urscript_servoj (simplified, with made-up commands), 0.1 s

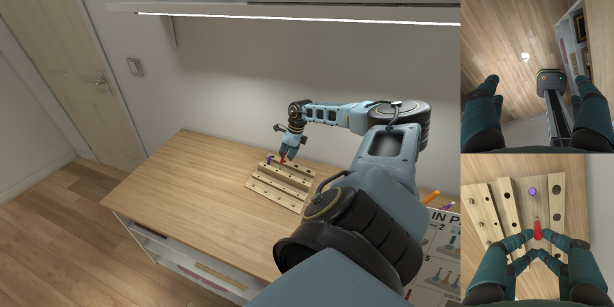R joints 24 98 -49 74 -76 68 -118, 333 -653 111, 0 0 -100, 7 -100 0, 10, tips 18 -12 131, 19 14 131, -19 6 130, -19 -6 130. L joints 116 42 -101 86 -71 98 -47, 509 213 341, 0 0 -100, 0 -100 0, 112, tips 19 66 131, 19 -66 131, -19 -66 131, -19 66 131. Torso joints 726. Base. Head -46 41. Camera 112 -62 634, 52 -54 -66, -72 -70 0
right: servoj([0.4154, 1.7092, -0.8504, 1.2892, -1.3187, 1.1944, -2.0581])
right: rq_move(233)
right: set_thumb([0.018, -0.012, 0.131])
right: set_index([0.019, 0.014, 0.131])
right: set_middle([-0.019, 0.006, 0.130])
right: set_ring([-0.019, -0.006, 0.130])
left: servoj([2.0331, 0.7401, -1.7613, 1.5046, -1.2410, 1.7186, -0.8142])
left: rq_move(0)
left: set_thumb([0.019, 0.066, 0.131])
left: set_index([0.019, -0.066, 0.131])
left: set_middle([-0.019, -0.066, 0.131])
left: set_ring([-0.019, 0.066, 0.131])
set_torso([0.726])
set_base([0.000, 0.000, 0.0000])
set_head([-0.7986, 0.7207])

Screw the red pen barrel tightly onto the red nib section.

right: servoj([0.4426, 1.7681, -0.8027, 1.3158, -1.3008, 1.2827, -2.0566])
right: rq_move(255)
right: set_thumb([0.018, -0.007, 0.129])
right: set_index([0.019, 0.006, 0.128])
right: set_middle([-0.019, -0.002, 0.127])
right: set_ring([-0.019, 0.002, 0.127])
left: servoj([2.0328, 0.7387, -1.7613, 1.5030, -1.2410, 1.7185, -0.8142])
set_base([0.000, 0.000, 0.0002])
set_head([-0.7972, 0.7205])
